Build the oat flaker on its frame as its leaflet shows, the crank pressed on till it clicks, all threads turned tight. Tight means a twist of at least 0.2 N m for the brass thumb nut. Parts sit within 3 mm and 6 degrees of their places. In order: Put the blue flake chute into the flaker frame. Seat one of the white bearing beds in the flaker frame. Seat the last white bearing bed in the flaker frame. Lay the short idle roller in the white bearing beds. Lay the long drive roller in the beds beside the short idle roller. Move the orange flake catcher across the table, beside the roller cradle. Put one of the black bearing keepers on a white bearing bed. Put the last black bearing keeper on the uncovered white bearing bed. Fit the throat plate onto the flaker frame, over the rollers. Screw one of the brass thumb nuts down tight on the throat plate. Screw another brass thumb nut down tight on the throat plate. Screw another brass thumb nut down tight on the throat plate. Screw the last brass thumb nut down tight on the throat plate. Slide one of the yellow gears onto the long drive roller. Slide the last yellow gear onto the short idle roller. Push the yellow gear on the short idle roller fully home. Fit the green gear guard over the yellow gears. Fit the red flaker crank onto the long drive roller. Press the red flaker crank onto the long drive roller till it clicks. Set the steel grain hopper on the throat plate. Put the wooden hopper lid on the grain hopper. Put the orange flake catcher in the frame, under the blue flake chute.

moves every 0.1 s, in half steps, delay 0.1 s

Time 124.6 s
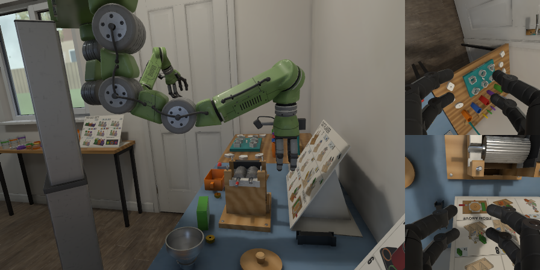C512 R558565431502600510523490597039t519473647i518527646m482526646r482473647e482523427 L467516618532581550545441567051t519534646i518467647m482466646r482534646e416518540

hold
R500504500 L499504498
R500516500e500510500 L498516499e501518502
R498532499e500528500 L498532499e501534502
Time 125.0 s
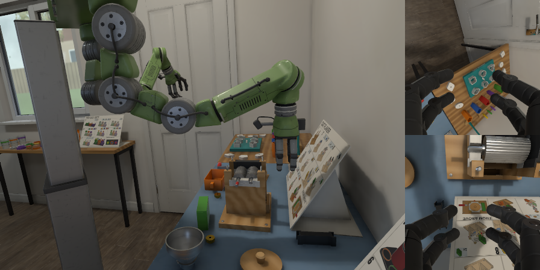C512 R558566431502600509522490597039t519473647i518527646m482526646r482473647e482523427 L467516618532581550545441567051t519534646i518467647m482466646r482534646e416519540

R496546499e498544501 L498546501e500546500
R498554501e500550500 L498554501e499552498
R498552501e500550500 L498552499e499552498
R498548499e500548500 L498546499e500548500
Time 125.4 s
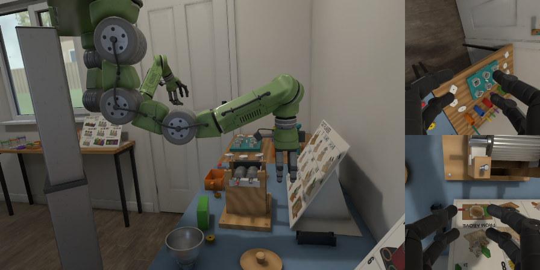C512 R558576431502600509522490597039t519473647i518527646m482526646r482473647e481531427 L467527618532581550545441567051t519534646i518467647m482466646r482534646e416527540

R498544499e500546500 L498544499e501546502
R498538499e502542499 L498538499e503542503
R498522501e502532501 L498524499e503530505
hold
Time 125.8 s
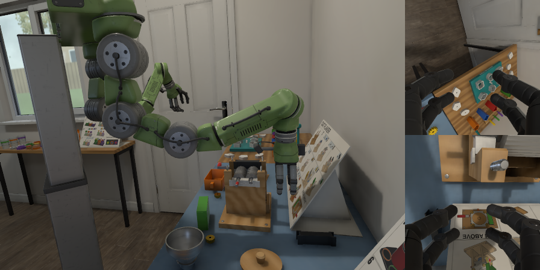C512 R557585431502600509523490597039t519473647i518527646m482526646r482473647e481540427 L467535618532581550545441567051t519534646i518467647m482466646r482534646e416537540

hold
R498500499
hold
hold
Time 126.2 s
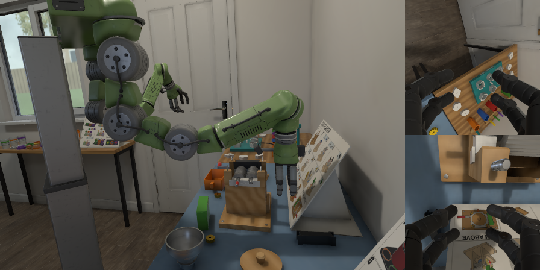C512 R557585431502600509523490597039t519473647i518527646m482526646r482473647e482542427 L467536618532581550545441567051t519534646i518467647m482466646r482534646e416538540

R492480477499498502500 L498500501
R489468449497498505500
R499486411505498503500
R516516382515496500500
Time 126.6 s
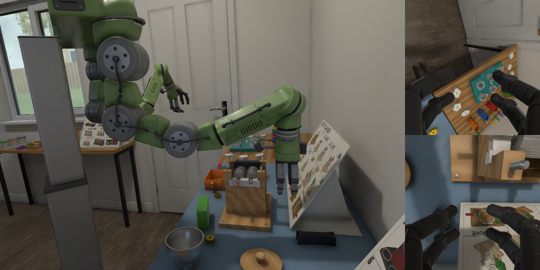C512 R556581424500600509522492597039t519473647i518527646m482526646r482473647e482540426 L467536618532581550545441567051t519534646i518467647m482466646r482534646e416538540

R530532372518496497500
R544534383515496494500
R567534418507496494500
R584534457498498494500
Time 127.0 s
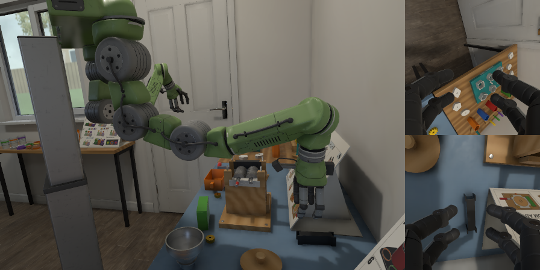C512 R564588400501598521519480596039t519473647i518527646m482526646r482473647e490538414 L467536617532581550545441567051t519534646i518467647m482466646r482534646e416539540

R563540489
R529546507497500495500
R504532507
R499510504
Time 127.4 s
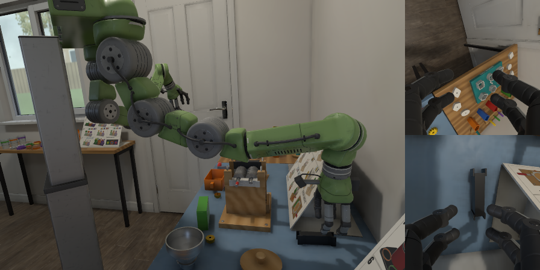C512 R575597398502598520517480597039t519473647i518527646m482526646r482473647e500536410 L468536618532581550545441567051t519534646i518467647m482466646r482534646e416539540

hold
hold
hold
hold
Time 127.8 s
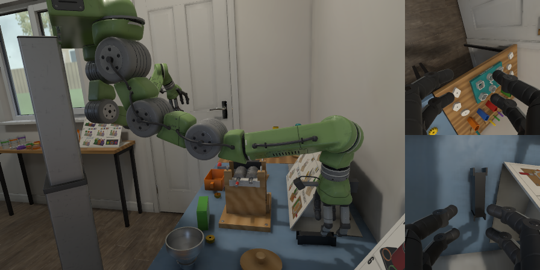C512 R575597398503598519517481597039t519473647i518527646m482526646r482473647e500537411 L467536618532581550545441567051t519534646i518467647m482466646r482534646e416539540

hold
R497498503
hold
hold
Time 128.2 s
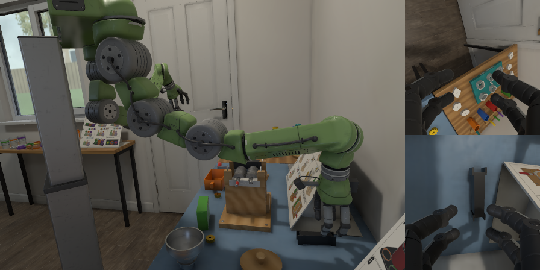C512 R575597398503598519517481597039t519473647i518527646m482526646r482473647e500537411 L467536618532581550545441567051t519534646i518467647m482466646r482534646e416539540

hold
R499516504500502500500t500502500i500498500m500499500r500502500
R499532511t500507498i500491498m500491498r500510498
R497534513t500502500i500498500m500499500r500502500
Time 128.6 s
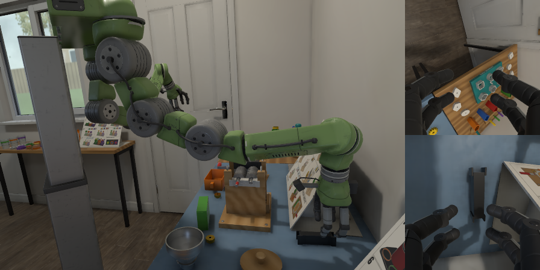C512 R575600399503598519518481596037t519474647i518526646m482526646r482474646e500538411 L467536618532581550545441567051t519534646i518467647m482466646r482534646e416539540

R500526515t500508498i500490497m500489497r500511497
R500522515t500498501i500503501m500503501r500496501
R500522515r500496501
R501520512
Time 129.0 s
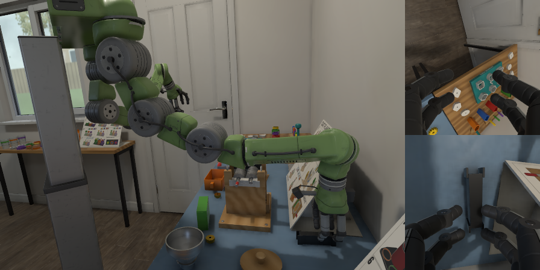C512 R575606402503598519518481596027t519478646i518521645m482520645r482479645e500540412 L467536618532581550545441567051t519534646i518467647m482466646r482534646e416539540

R501518510t500502501i500499501m500499501r500502501
R500512506t500509500i500491500m500491500r500509500
R497510503t500512500i500488500m500488500r500512500
Rt500505498i500494498m500494498r500506498
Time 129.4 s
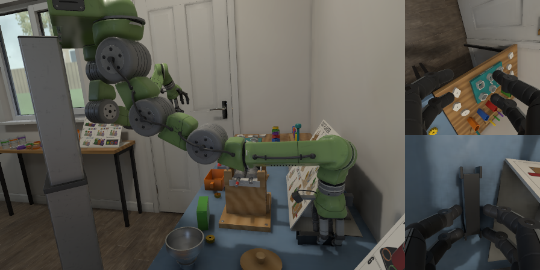C512 R576609403503598519518481596023t519481647i518520647m482520647r482480647e500541413 L467536618532581550545441567051t519534646i518467647m482466646r482534646e416539540

Rt500510495i500485493m500483492r500517492
Rt500519489i500472484m500468482r500531483
Rt500524486i500467480m500462478r500538478
Rt500523488i500468482m500464480r500537479
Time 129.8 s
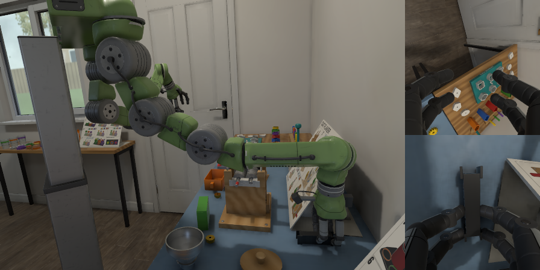C512 R576610403504598519518481596014t519485645i518515644m482517645r482482646e500541413 L467536618532581550545441567051t519534646i518467647m482466646r482534646e416539540

Ri500469483
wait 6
R496494493
R494486485
R493464483
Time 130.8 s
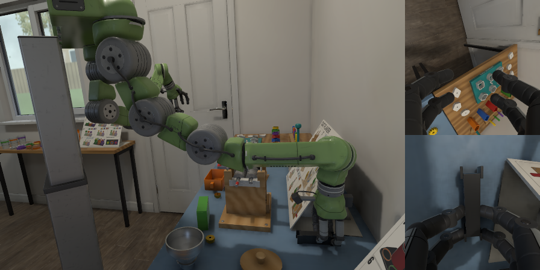C512 R576610403503598519518481596013t519486645i518514644m482517645r482483646e500541413 L467536618532581550545441567051t519534646i518467647m482466646r482534646e416539540

R492440486498500499500
R479416476484500496500
R463406470474500495500
R452402475468498490500
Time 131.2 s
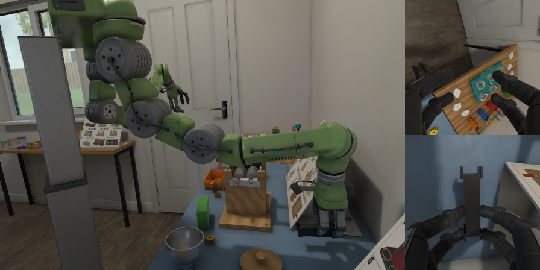C512 R574599399505599515518485597013t519486645i518514644m482517645r482483646e497540413 L467536617532581550545441567051t519534646i518467647m482466646r482534646e416539540

R450404490468492488500
R453412527476484488500
R459420563486478487500
R463428588494472485500
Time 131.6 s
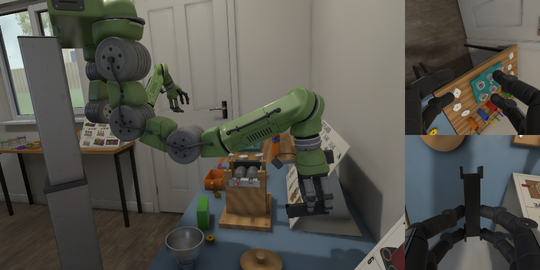C512 R565580397515599495512503599013t519486645i518514644m482517645r482483646e485541419 L467536618532581550545441567051t519534646i518467647m482466646r482534646e416539540

R464430600496470485500
R464430605496468485500i500469484r500537478
R464430605496468485500
R465430602496468485500
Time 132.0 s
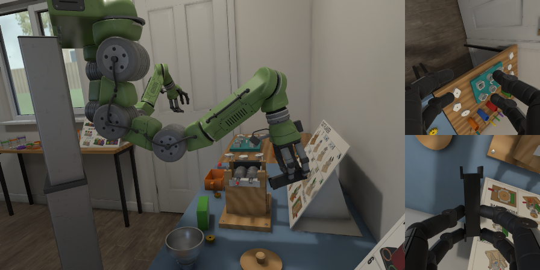C512 R558565416527596494492508599013t519486645i518514644m482517645r482483646e473542426 L467536618532581550545441567051t519534646i518467647m482466646r482534646e416539540

R465432604496470485500
R467438604498470484500
R472448605503472487500
R482470606513474494500
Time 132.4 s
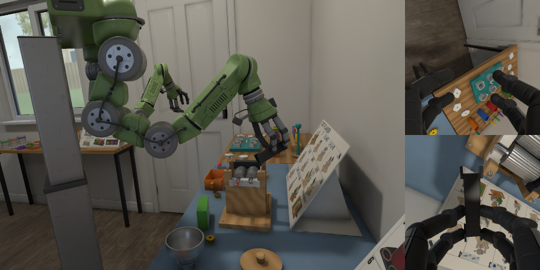C512 R551551438540592498473514595013t519486645i518514644m482517645r482483646e466540431 L467536618532581550545441567051t519534646i518467647m482466646r482534646e416539540

R493494605525478502500e507494511 Le500502500
R503516597533482508500
R508526585536486511500
R508524562529490509500
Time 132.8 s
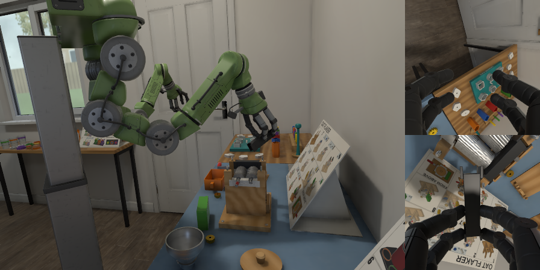C512 R550549460539590517459501591013t519486645i518514644m482517645r482483646e466540434 L467536618532581550545441567051t519534646i518467647m482466646r482534646e416539540

R504516540520492507500
R501506518511496503500
R497500505
hold
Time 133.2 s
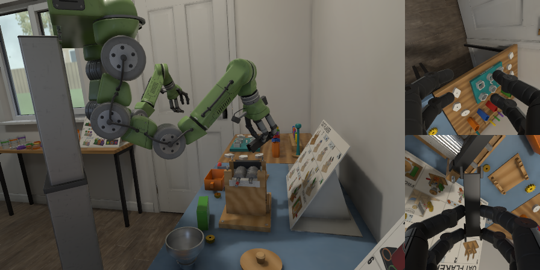C512 R551553470533589532454485588013t519486645i518514644m482517645r482483646e470543434 L467536618532581550545441567051t519534646i518467647m482466646r482534646e416539540

hold
hold
hold
R499500498
R499500498
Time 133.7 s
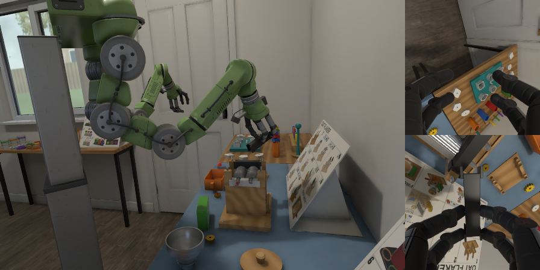C512 R551552470533588533454485588013t519486645i518514644m482517645r482483646e470543434 L467536618532581550545441567051t519534646i518467647m482466646r482534646e416539540

R499500496
hold
hold
hold
B500501498
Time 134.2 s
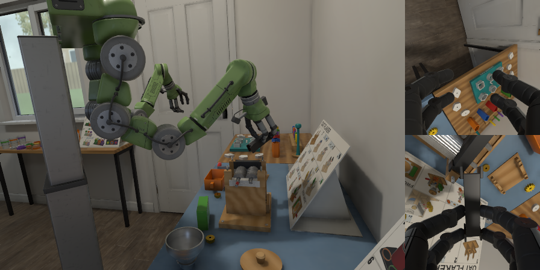C512 R551553470533588533454485588013t519486645i518514644m482517645r482483646e470543434 L467536618532581550545441567051t519534646i518467647m482466646r482534646e416539540

B500503493
L498498499 B501507485
R498498501 B502510476
Ri500470484r500538477 B502514468
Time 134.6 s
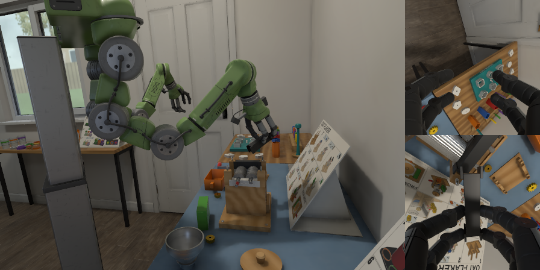C512 R551553467534588532457485589013t519486645i518514644m482517645r482483646e469543434 L471536617534581549547441565051t519534646i518467647m482466646r482534646e417539541

B503518460
B503521453
B504524445
B504526439
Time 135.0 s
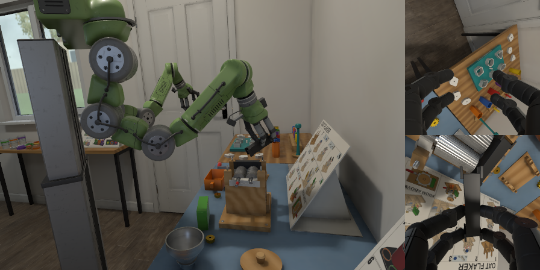C512 R548553457538588527468485593013t519486645i518514644m482517645r482483646e463543434 L487536616539581544555441559051t519534646i518467647m482466646r482534646e424539546

B506529433
B506531428
B506533424
B506535420
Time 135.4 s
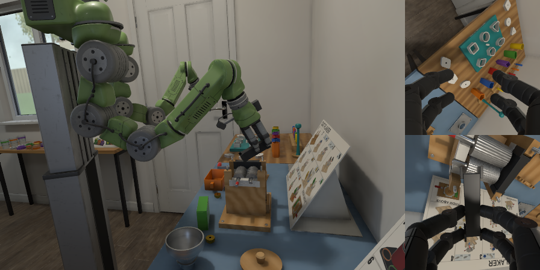C512 R540553441542588519487485598013t519486645i518514644m482517645r482483646e454543435 L512536609547581536565441547051t519534646i518467647m482466646r482534646e436539553

B507536417
B508537414
B508537413
B508538413
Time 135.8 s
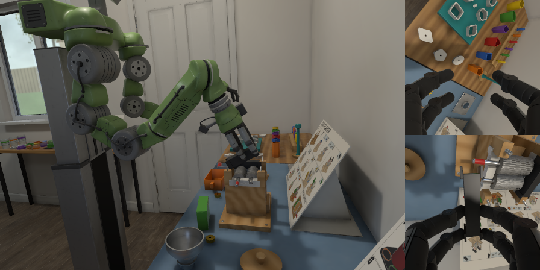C512 R527553425546588509511485598013t519486645i518514644m482517645r482483646e442543439 L540536594554581523575441530051t519534646i518467647m482466646r482534646e452539558

B507538413
B507537414
B507536417
B507535420
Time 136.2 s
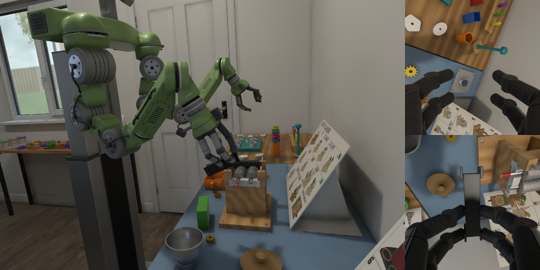C512 R510553411547588497535485593013t519486645i518514644m482517645r482483646e431543447 L565536572558581509580441511051t519534646i518467647m482466646r482534646e471539559

B507533423
B506531427
B505529433
B505527438
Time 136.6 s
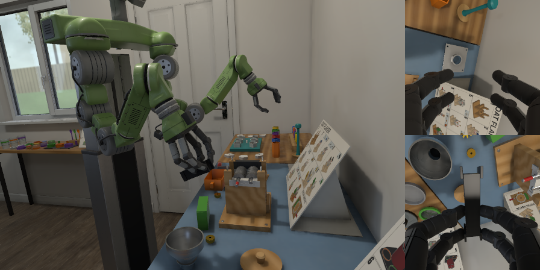C512 R493553403545588487554485583013t519486645i518514644m482517645r482483646e423543455 L581536549559581496580441493051t519534646i518467647m482466646r482534646e487539555

B504524444
B503521451
B503518459
B503515467
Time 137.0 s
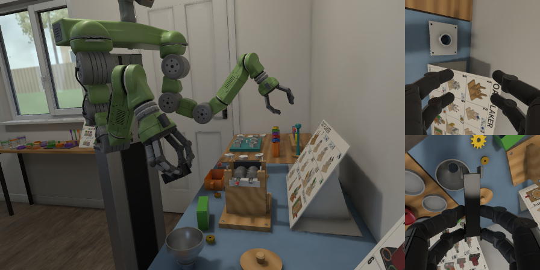C512 R480553400542588480566485573013t519486645i518514644m482517645r482483646e418543462 L589536530558581487578441481051t519534646i518467647m482466646r482534646e498539551

B502511475
B501507483
B500504492
hold
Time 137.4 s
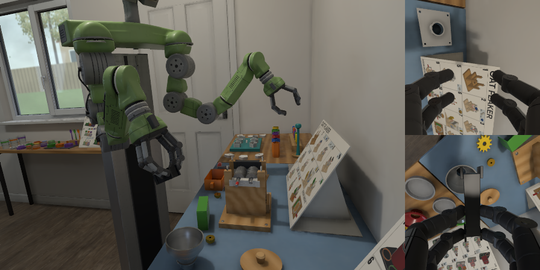C512 R474553399541589477571485569013t519486645i518514644m482517645r482483646e417543466 L592536521557581483577441476051t519534646i518467647m482466646r482534646e503539548

hold
hold
hold
hold
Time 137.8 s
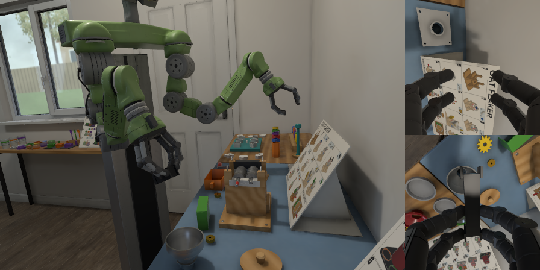C512 R474553399541588477571485569013t519486645i518514644m482517645r482483646e417543466 L592536522557581483577441476051t519534646i518467647m482466646r482534646e503539548

R536498526503490510500
R576498552505480517500i500470485r500538476
R601496569506474523500
R606496571508472523500
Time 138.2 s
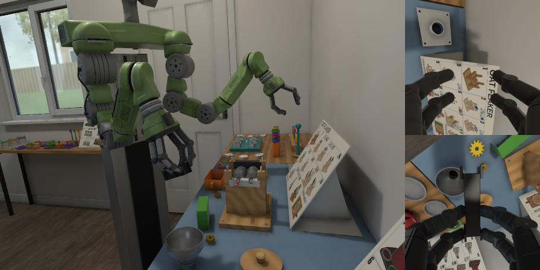C512 R484553405535592483566489575013t519486645i518515644m482517645r482483645e421540466 L592536521557581483577441476051t519534646i518467647m482466646r482534646e503539548

R606496573510470522500
R606496573512470522500
R606496573511470520500
R606496573511470518500
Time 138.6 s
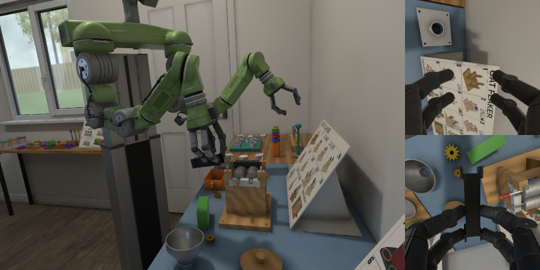C512 R506553421521598496550493586013t519486645i518515645m482517645r482483645e436530463 L592536522557581483577441476051t519534646i518467647m482466646r482534646e503539548

R604498574513470517500
R601504570514470515500e590434497 Le502502499
R583530557513476511500e574462499
R561558542510482508500
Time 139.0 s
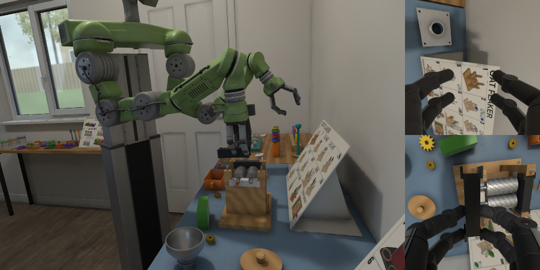C512 R528554436507599508532490594013t519486645i518515645m482517645r482483645e455517462 L592536522557581483577441476051t519534646i518467647m482466646r482534646e503539548

R531564523
R510544508
R496524499501500496500
hold
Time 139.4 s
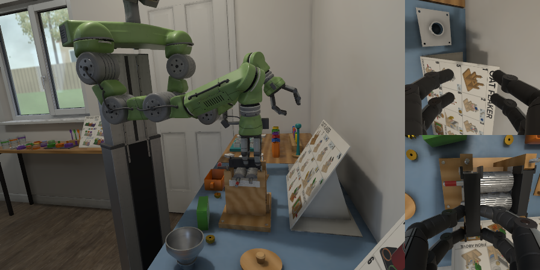C512 R535565440503599511526488596013t519486645i518515645m482517645r482483645e463519463 L592536522557581483577441476051t519534646i518467647m482466646r482534646e504539548

hold
hold
hold
hold
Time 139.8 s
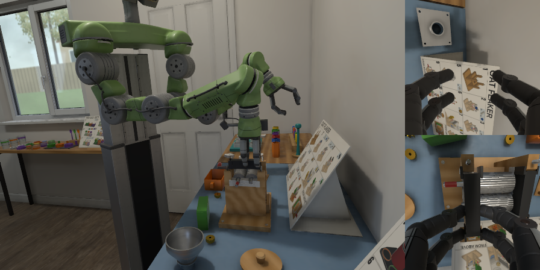C512 R534566440504599512526488596013t519486645i518515645m482517645r482483645e462520462 L592536522557581483577441476051t519534646i518467647m482466646r482534646e504539548

hold
R495498497
hold
R496498499
